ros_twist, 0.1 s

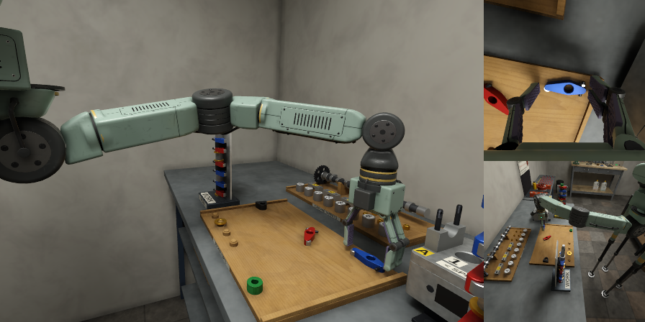R 674 -463 39, 0 0 -100, -28 -96 0, 85. Base. Camera 138 -583 327, 73 65 -21, 66 -75 0

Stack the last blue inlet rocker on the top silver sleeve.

twist: {linear: {x: 0.002, y: 0.002, z: -0.016}, angular: {x: 0.00, y: 0.00, z: 0.00}}
gripper: {position: 0.085}
cmd_vel: {linear: {x: 0.000, y: 0.000}, angular: {z: 0.00}}
